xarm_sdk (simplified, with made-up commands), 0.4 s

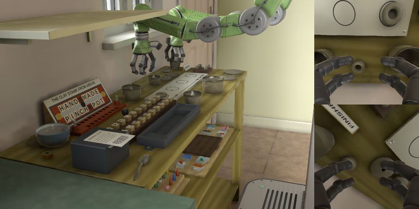R 647 -194 59, 9 6 -99, -72 69 -2, 49, tips 18 -33 133, 18 32 131, -18 32 131, -18 -32 131. L 636 189 88, 0 -1 -100, 1 100 -1, 48, tips 18 32 131, 18 -32 130, -18 -32 131, -18 32 131. Base. Camera -65 1593 453, 40 -86 -31, -91 -41 -3
right.set_servo_cartesian([646.5, -193.5, 58.6, -178.6, 5.9, -133.4])
right.set_gripper_position(333)
right.move_thumb(18.4, -33.3, 132.7)
right.move_index(18.4, 32.2, 130.5)
right.move_middle(-18.4, 32.2, 130.5)
right.move_ring(-18.4, -32.2, 130.5)
left.set_servo_cartesian([636.3, 188.7, 87.8, -179.6, -0.1, 179.6])
left.set_gripper_position(322)
left.move_thumb(18.5, 31.8, 130.5)
left.move_index(18.4, -32.0, 130.3)
left.move_middle(-18.4, -32.0, 130.6)
left.move_ring(-18.4, 31.9, 130.6)
base.move(0.0, 0.0, 0.0)

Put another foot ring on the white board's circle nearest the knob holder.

right.set_servo_cartesian([697.1, -216.1, 29.6, -177.5, 8.3, -128.9])
right.set_gripper_position(320)
right.move_thumb(18.4, -32.4, 130.7)
right.move_index(18.4, 31.8, 130.9)
right.move_middle(-18.4, 31.8, 130.9)
right.move_ring(-18.4, -31.8, 130.9)
left.set_servo_cartesian([636.6, 187.7, 87.8, -179.8, -0.1, 179.6])
left.set_gripper_position(325)
left.move_thumb(18.5, 32.4, 130.2)
left.move_index(18.4, -32.3, 130.3)
left.move_middle(-18.4, -32.1, 130.5)
left.move_ring(-18.4, 32.0, 130.5)
base.move(0.0, 0.1, 0.0)
